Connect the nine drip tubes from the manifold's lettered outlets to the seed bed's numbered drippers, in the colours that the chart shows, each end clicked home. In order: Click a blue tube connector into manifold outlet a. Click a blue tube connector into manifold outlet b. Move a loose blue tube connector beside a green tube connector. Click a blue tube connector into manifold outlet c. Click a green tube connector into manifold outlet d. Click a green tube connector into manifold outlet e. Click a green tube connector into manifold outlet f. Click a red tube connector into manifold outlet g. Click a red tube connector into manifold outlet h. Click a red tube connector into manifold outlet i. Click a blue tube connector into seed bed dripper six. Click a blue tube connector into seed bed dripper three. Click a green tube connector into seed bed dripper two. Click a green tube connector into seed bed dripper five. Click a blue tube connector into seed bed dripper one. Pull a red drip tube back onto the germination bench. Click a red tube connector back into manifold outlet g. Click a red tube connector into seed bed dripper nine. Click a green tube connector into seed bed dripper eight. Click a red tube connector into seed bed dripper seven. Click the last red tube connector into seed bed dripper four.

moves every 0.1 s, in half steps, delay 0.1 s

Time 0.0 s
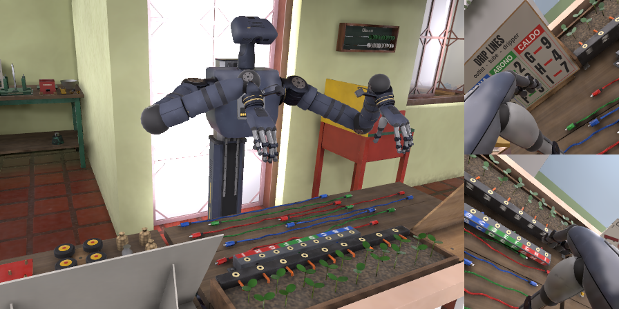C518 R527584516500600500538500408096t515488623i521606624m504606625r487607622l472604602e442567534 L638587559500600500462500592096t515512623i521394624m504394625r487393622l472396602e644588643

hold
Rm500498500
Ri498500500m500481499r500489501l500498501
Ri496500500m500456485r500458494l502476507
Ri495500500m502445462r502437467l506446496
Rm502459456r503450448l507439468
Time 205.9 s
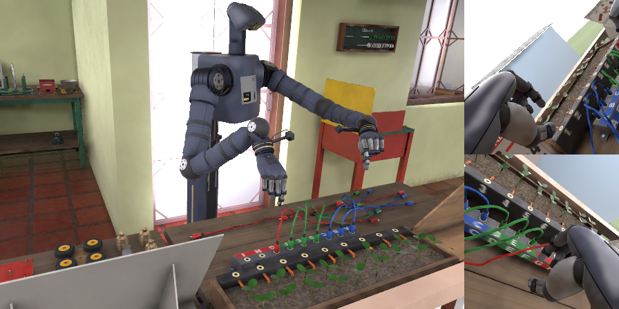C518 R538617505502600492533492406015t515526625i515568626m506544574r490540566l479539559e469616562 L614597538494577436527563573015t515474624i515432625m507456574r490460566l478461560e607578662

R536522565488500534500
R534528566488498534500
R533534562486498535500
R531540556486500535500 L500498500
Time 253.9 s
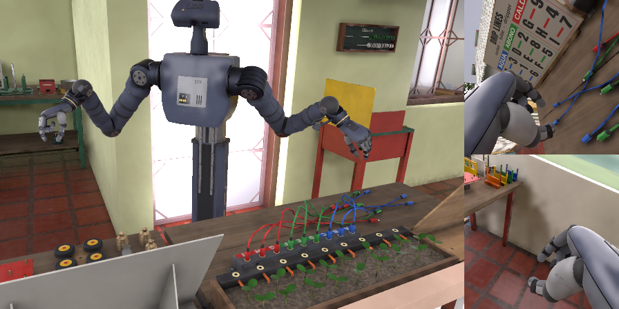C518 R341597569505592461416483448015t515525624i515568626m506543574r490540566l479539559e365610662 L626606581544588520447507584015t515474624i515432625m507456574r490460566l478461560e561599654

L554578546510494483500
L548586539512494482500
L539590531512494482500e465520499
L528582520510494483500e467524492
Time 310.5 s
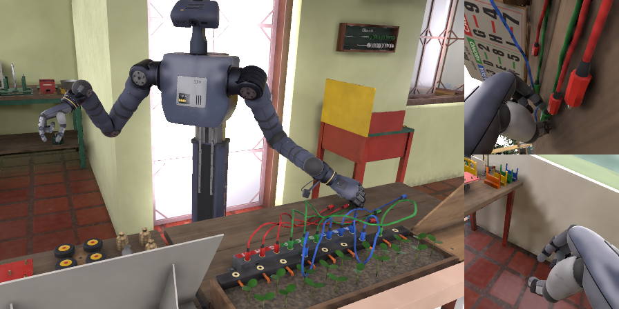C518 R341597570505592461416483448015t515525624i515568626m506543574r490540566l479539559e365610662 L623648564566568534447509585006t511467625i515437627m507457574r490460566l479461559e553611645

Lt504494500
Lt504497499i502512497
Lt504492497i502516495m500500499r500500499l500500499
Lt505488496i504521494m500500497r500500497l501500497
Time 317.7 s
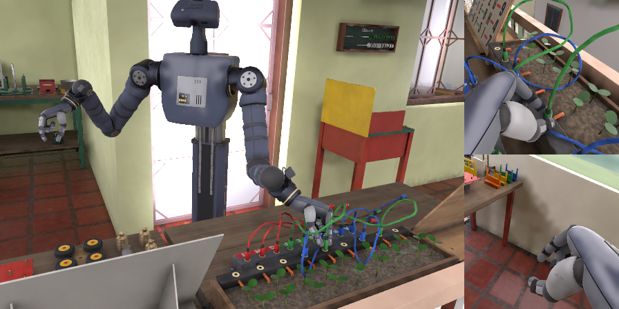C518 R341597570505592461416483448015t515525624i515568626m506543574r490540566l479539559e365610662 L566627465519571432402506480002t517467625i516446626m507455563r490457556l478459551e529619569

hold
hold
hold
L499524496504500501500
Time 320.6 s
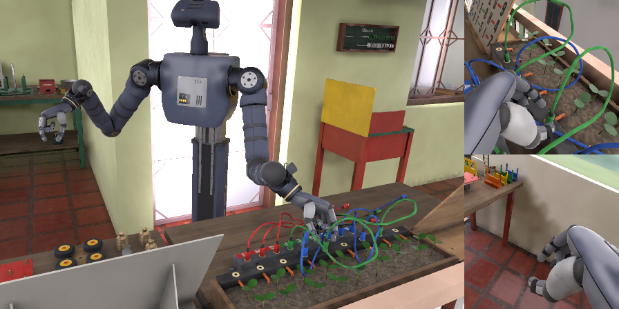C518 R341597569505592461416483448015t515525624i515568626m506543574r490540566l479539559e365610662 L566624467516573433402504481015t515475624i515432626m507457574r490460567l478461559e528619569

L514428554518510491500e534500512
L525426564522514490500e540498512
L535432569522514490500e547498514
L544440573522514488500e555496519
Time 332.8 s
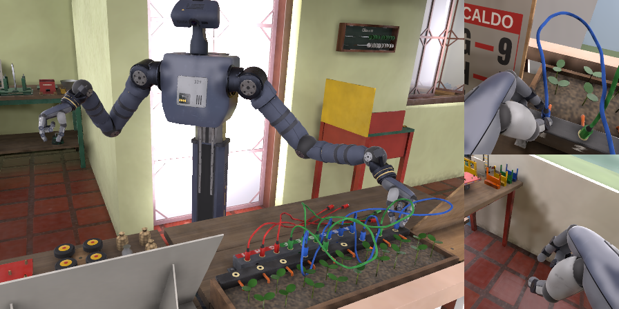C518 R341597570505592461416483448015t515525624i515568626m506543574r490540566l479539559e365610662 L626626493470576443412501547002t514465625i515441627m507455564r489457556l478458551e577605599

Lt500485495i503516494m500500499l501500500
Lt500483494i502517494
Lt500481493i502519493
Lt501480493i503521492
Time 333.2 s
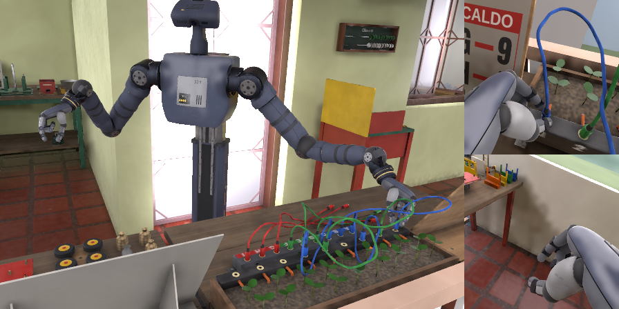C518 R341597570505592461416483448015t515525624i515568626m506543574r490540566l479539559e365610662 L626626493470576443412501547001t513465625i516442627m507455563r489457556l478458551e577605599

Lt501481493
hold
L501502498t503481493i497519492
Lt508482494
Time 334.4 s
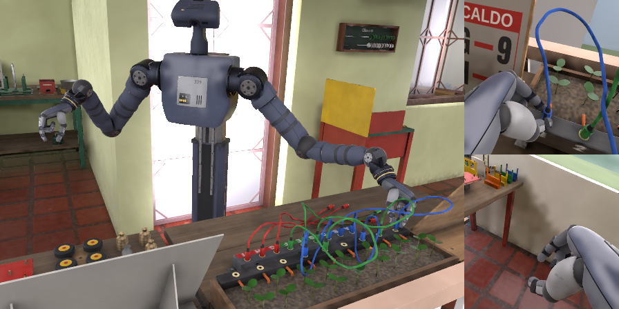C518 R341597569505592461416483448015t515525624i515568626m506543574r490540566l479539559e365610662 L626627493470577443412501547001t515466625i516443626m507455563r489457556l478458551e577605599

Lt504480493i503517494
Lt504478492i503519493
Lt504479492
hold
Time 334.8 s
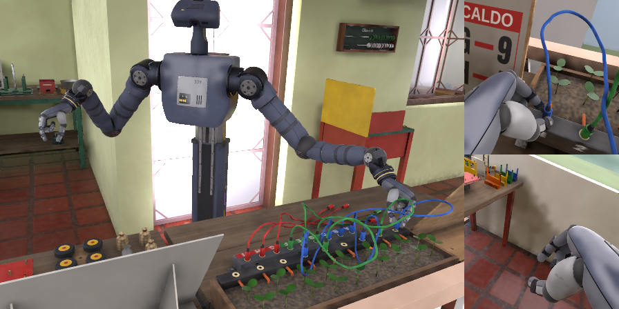C518 R341597569505592461416483448015t515525624i515568626m506543574r490540566l479539559e365610662 L626627493470577443412501547001t515465625i516442627m507455563r489457556l478458551e577605599

Lt504480493
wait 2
L496500501
L497500503t503480492
L497502503
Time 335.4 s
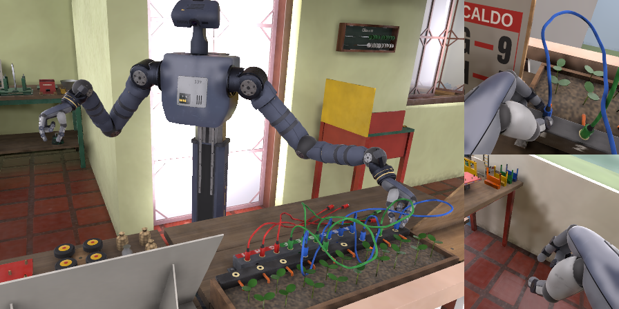C518 R341597569505592461416483448015t515525624i515568626m506543574r490540566l479539559e365610662 L626626493470576443412501547001t515464625i516442627m507455563r489457556l478458551e577605600

L497506503499500498500
Lt503481493i504521492
hold
hold
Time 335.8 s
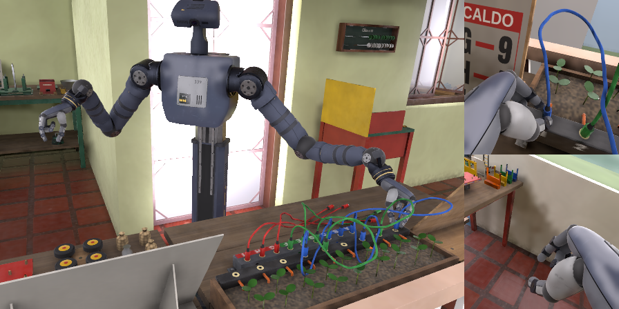C518 R341597570505592461416483448015t515525624i515568626m506543574r490540566l479539559e365610662 L626627493471576442412503547000t515464624i516442627m507455563r489457556l478458551e576605600

hold
hold
hold
hold
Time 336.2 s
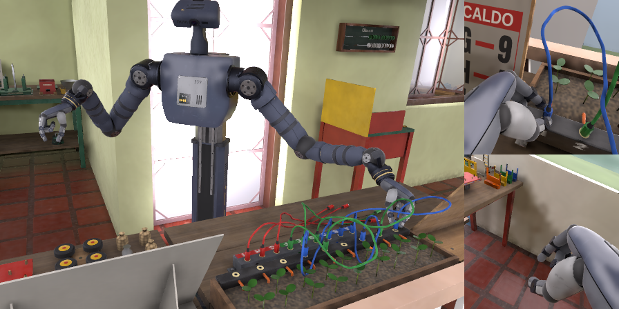C518 R341597570505592461416483448015t515525624i515568626m506543574r490540566l479539559e365610662 L626627493471576442412502547000t514464624i519442627m507455563r489457556l478458551e576605600

L498508501500500500500
L498512501499500498500
L498512501499500498500
L500510500
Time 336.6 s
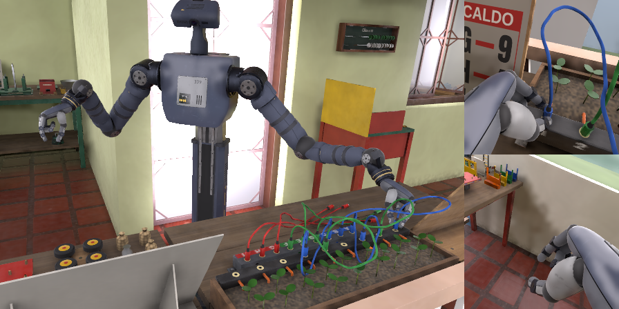C518 R341597570505592461416483448015t515525624i515568626m506543574r490540566l479539559e365610662 L626627493472576442412503547000t514464624i519442627m507455563r489457556l478458551e576606600

hold
hold
hold
L500506500t502489497i500512496
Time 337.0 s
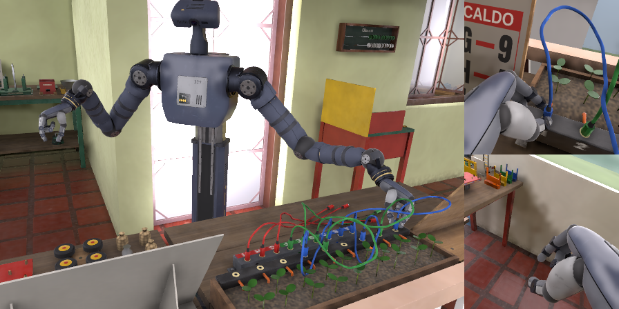C518 R341597570505592461416483448015t515525624i515568626m506543574r490540566l479539559e365610662 L626627494472576441412504547000t514464624i519442627m507455563r489457556l478458551e575606601

L500506500502500501500t500499500i500501500
Lt500501500i500499500
Lt500502500i500498500
Lt500504499i500497499
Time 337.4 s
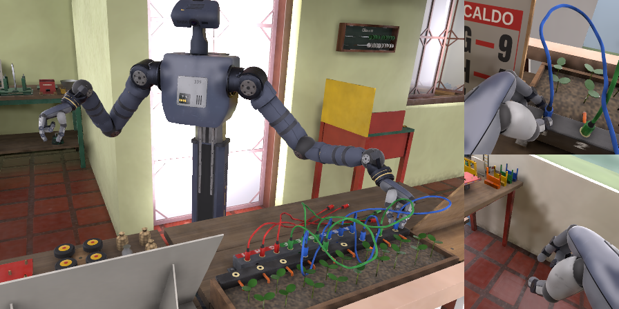C518 R341597570505592461416483448015t515525624i515568626m506543574r490540566l479539559e365610662 L626628494472577442412503547002t514465625i519440628m507455563r489457556l478458551e576606601

L500498500t500507500i499493499m500501502r500501502l500501501
Lt501509500i499490498m500501506r500502503l500502503
Lt501506500i497492498m499501508r500502506l501502506
Li498498499m499501507r500500504l501501504
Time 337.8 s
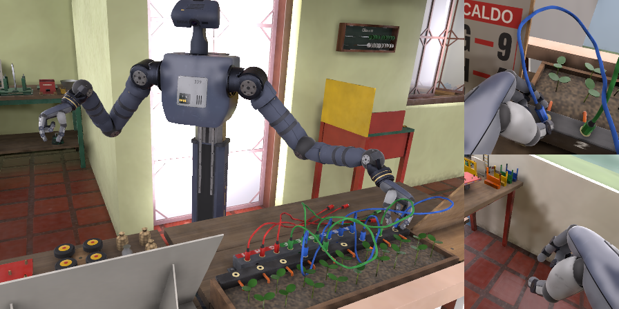C518 R341597569505592461416483448015t515525624i515568626m506543574r490540566l479539559e365610662 L625628494472577442412503547012t514472624i518433626m507456565r490458558l478459552e576606600

Lm500500505r500500503
Li499502500m500500502r500500502l500500502
Li499502500m500499502
Lr500500502
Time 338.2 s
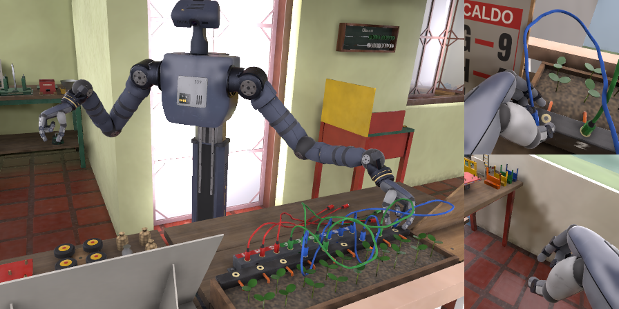C518 R341597569505592461416483448015t515525624i515568626m506543574r490540566l479539559e365610662 L626628494472577442412503547016t515474624i516431625m506457573r490459563l478460557e576606600

Lr500500502l501500501
Lm500500501
L501500502r500501501
L504498509l500501501
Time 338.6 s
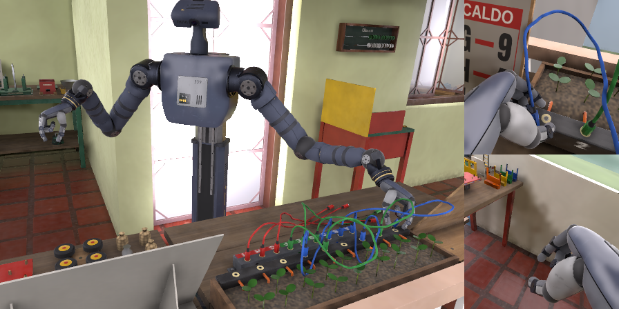C518 R341597569505592461416483448015t515525624i515568626m506543574r490540566l479539559e365610662 L626628494472577442412503547015t515475624i515432625m506457574r490459565l479460559e576606600

L506498513r500501501
L504498509
hold
L500500500
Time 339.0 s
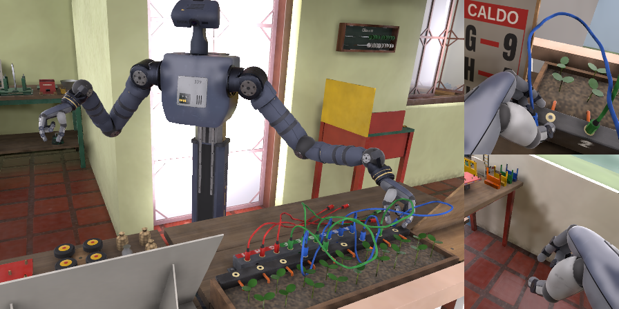C518 R341597570505592461416483448015t515525624i515568626m506543574r490540566l479539559e365610662 L627627496472577442412503547015t515475624i515432625m506457574r490460566l478461560e576606602

hold
hold
Lt500499500i500501500
Lt500496500i500504500
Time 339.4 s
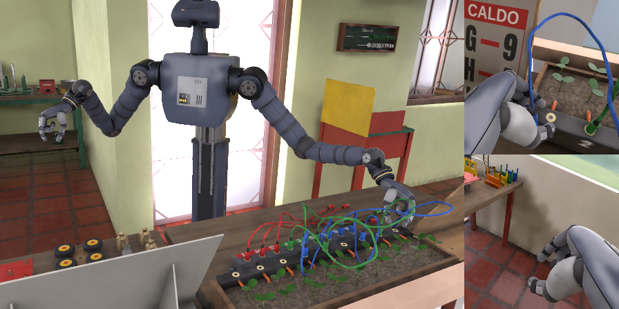C518 R341597569505592461416483448015t515525624i515568626m506543574r490540566l479539559e365610662 L627628496472577442412503547015t515475624i515432625m506457574r490460566l478461560e576606602

hold
Lt500496500i500505500
Lt500496500i500505500
Li500505500
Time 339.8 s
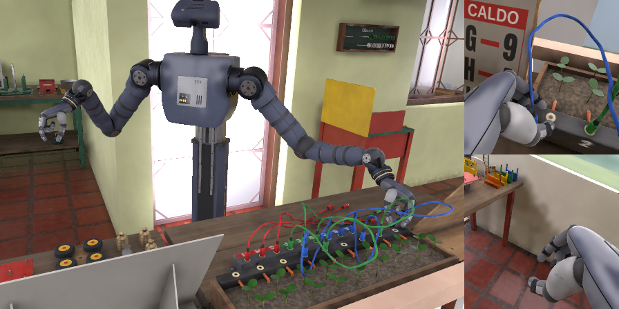C518 R341597569505592461416483448015t515525624i515568626m506543574r490540566l479539559e365610662 L627628495472577442412503547009t515470624i515436625m506457574r490460566l478461560e576606602

Lt500497500i501505500
Lt500497500i501505500
Lt500496500i501505500
Li501505500
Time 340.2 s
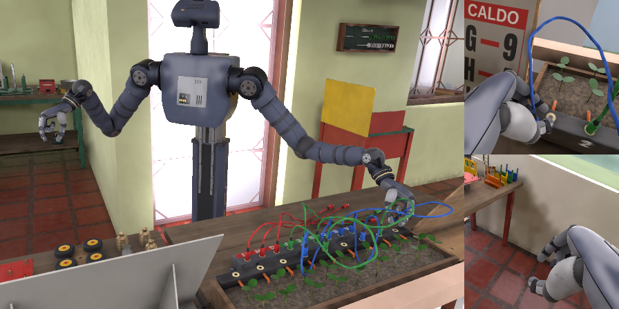C518 R341597569505592461416483448015t515525624i515568626m506543574r490540566l479539559e365610662 L627628496472577442412503547002t515466624i516443626m506457574r490460566l478461560e576606602

Lt500496500i500505500
Lt500496500i500505499
Lt500496500i501505499
Lt500496500i501505499
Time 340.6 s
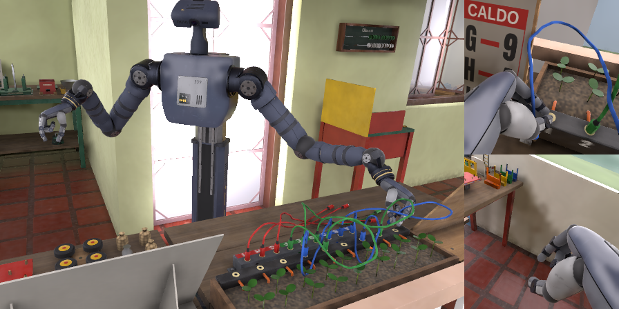C518 R341597569505592461416483448015t515525624i515568626m506543574r490540566l479539559e365610662 L627628496472577442412503547000t515462624i517448625m506457574r490460566l478461560e576606602

Lt500495500
hold
Lt499493500
Lt500493499
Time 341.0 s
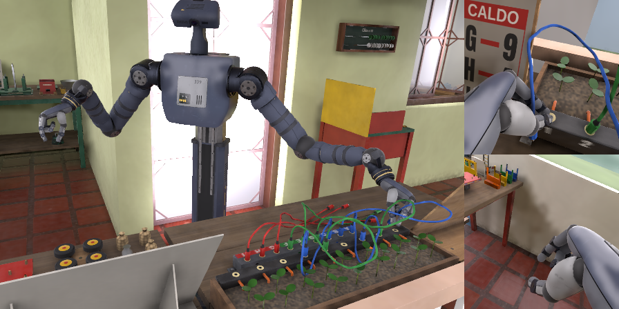C518 R341597569505592461416483448015t515525624i515568626m506543574r490540566l479539559e365610662 L627628496472577442412503547000t515461625i517449626m506457574r490460566l478461560e576606602

Li500502500
L496498507503502497500t501490497i501509497m500500499r500500499l501499499
L490498517508504492500t501486495i502514495m500500497r500500497l501500497
L485496531513504486500t501488496i502512496l501500497
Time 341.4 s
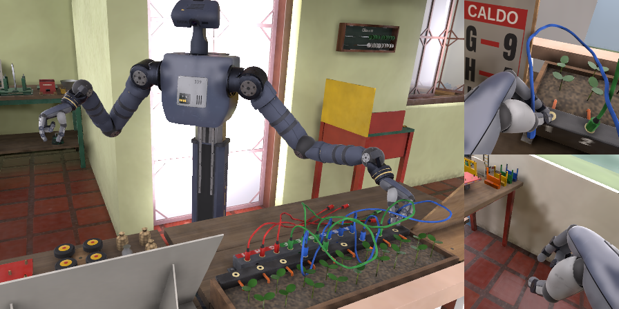C518 R341597569505592461416483448015t515525624i515568626m506543574r490540566l479539559e365610662 L626627497472578444413504548000t515459626i517449626m506456574r490460565l479461559e576606602

L482494542514504484500m500500497r500500497l501500497
L480496551516506483500t501487496i502511496m500500497r500500497l501499497
L480498557516506483500t501485495i502513495m500500497
L485498560516506483500t502483494i503515494m500500497r500500497l500500498
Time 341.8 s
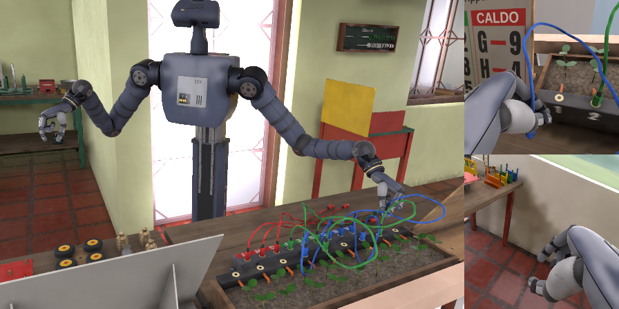C518 R341597569505592461416483448015t515525624i515568626m506543574r490540566l479539559e365610662 L622627507481587454415509552000t514459626i517450625m506456570r490460561l479460555e576606611

L489500561517506485500t502481493i503516493m500500497r500499497l500500498
L493502560517508485500t503479493i503517493m500500497l500500498
L497504561516506483500t503477492i502518492m500500497r500499498l500499498
L503504559516506483500t503479493i502515493m500500497r500499498
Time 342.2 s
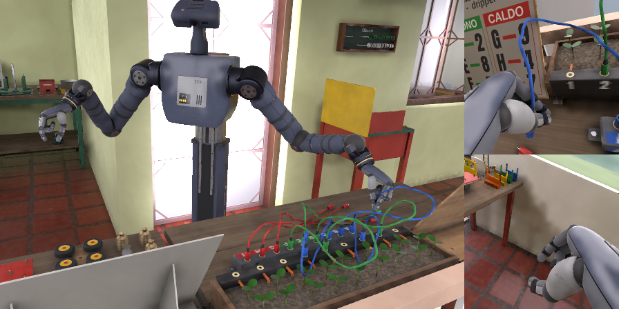C518 R341597569505592461416483448015t515525624i515568626m506543574r490540566l479539559e365610662 L621627521490594466419512557000t514460626i517452625m506456566r490459558l479460553e575605622

L507504556515506486500t503484495i502510496m500500497l500499499e502482547
L505502534510504491500t502485496i501510496m500499498r500499499l500499499
Lr500498499
L500500500
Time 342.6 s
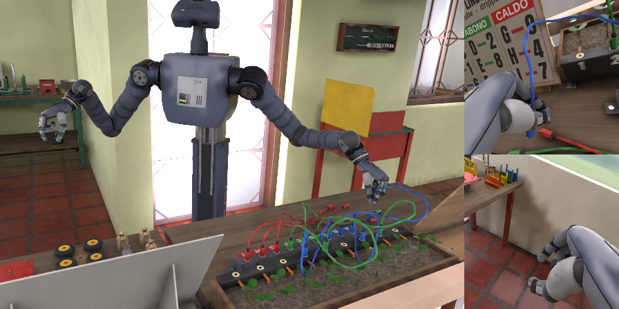C518 R341597570505592461416483448015t515525624i515568626m506543574r490540566l479539559e365610662 L622628531498597475422514561000t513458626i517449625m506455563r490458557l478459551e575602631

hold
hold
Ll500500501
Li502513495
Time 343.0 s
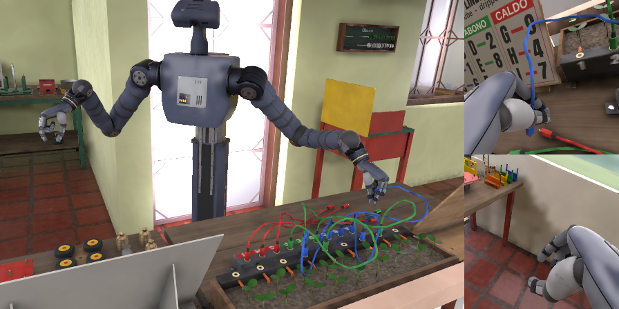C518 R341597569505592461416483448015t515525624i515568626m506543574r490540566l479539559e365610662 L622628531498597475422514561000t513458626i517449626m506455563r490457556l478459551e575602631

L505502511503502497500
L511504534510504489500t503485495
L516506552512504484500i503514495l501500499
L521506556514506484500
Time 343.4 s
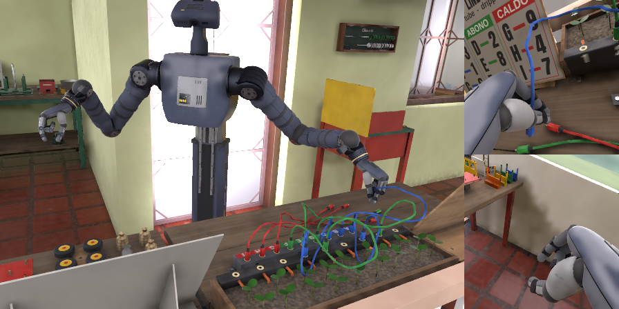C518 R341597569505592461416483448015t515525624i515568626m506543574r490540566l479539559e365610662 L624629536503598480424515563000t513458626i517449626m506455563r490457556l478459552e575601634

L525510555516506483500
L528510552516506483500
L532510550516506483500
L534512549516506483500
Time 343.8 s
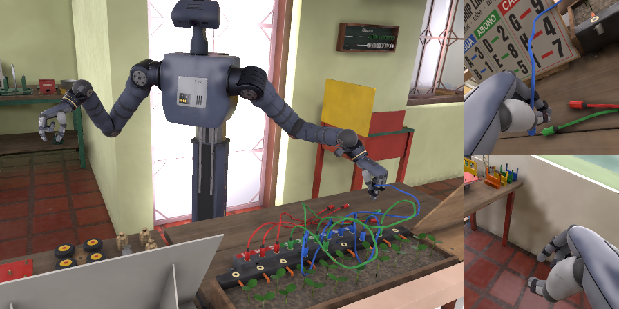C518 R341597569505592461416483448015t515525624i515568626m506543574r490540566l479539559e365610662 L630631548515599491429517568000t514457625i521450626m506455563r490457556l479459551e574597642

L536512549516506483500
L537512546516506483500e489500513
L540512543516504483500e487506507
L542514541516504483500e494498510
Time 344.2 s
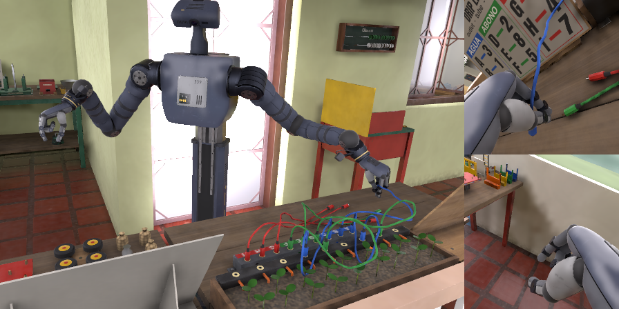C518 R341597570505592461416483448015t515525624i515568626m506543574r490540566l479539559e365610662 L639634559527596502434517574000t514457625i521450626m506455563r490457556l479459551e573594647

L544514540516506483500t502487496i498511495e491506504
L544514540516506483500e490510501
L545516538514506484500i499513495l500500501
L547516535514506484500t502487496i501512495
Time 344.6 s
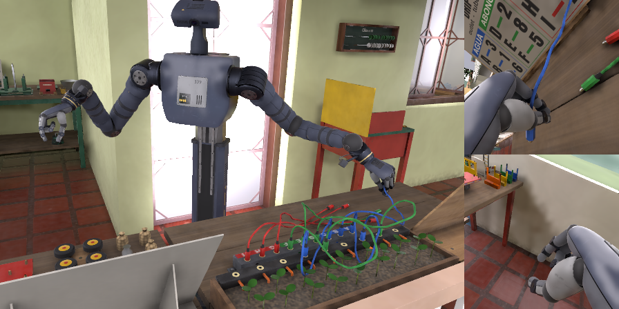C518 R341597569505592461416483448015t515525624i515568626m506543574r490540566l479539559e365610662 L649636568539591512440515578000t514458626i518449626m506455563r490457556l479459551e571595648

L546518533516506483500
L547520531516506483500
L549522530516506481500t503486496i502514495
L549522528516506481500
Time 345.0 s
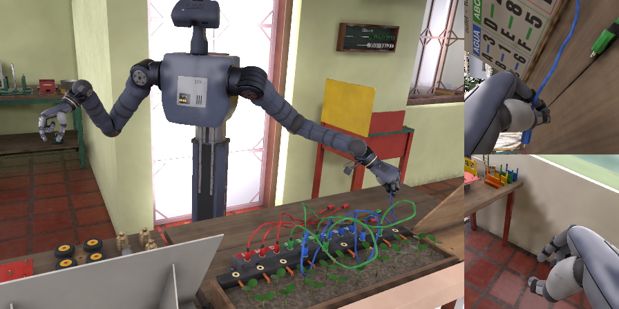C518 R341597569505592461416483448015t515525624i515568626m506543574r490540566l479539559e365610662 L660640576551584521445513583000t513457625i518448626m506455563r490457556l478459552e573593648

L544524526516506483500t503484495i502516494l500500499
L537522521516506483500t502483494i500516493
L524516514513504486500t502482494
L510508506i495509496
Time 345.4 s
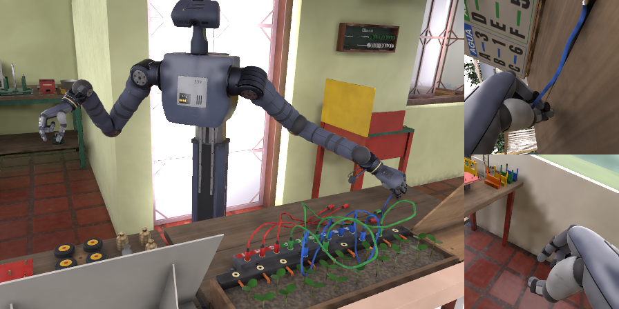C518 R341597569505592461416483448015t515525624i515568626m506543574r490540566l479539559e365610662 L670645582562574528450509586000t512452624i523456624m506455563r490457556l478459551e574594646

Li498510495
Li498511495
Lt505487495
Lt508486495i502512494
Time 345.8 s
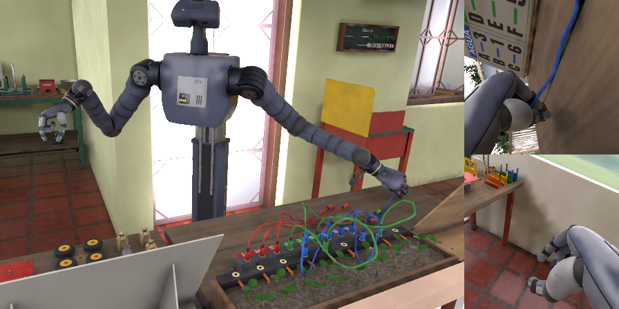C518 R341597569505592461416483448015t515525624i515568626m506543574r490540566l479539559e365610662 L670646582563572529451509587000t507452623i518455624m506454563r490457556l478459551e574595645

Lt509485495
Li502512494
L500504500t509492498i501505498m500501502r500501501l501500501
L500506500t508499499i500499500m500501504r500502505l501502505
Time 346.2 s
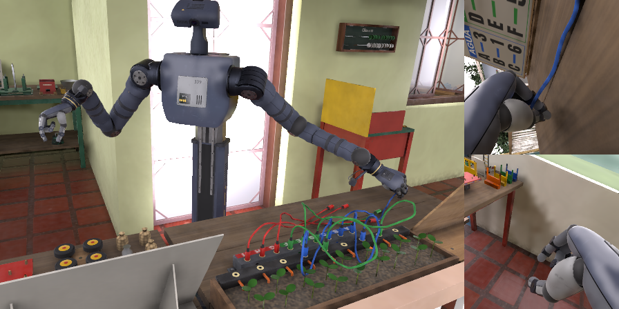C518 R341597569505592461416483448015t515525624i515568626m506543574r490540566l479539559e365610662 L670646582563572529451509587000t508452623i519456623m506455563r490457556l478459551e574595645

L500504500t507514501i497486502m500503508r500501506
L500502500t507522501i498476502m500501509r500501504l500502507
Lt507527502i497471503r500500502
Li498479501m500499503r500500502
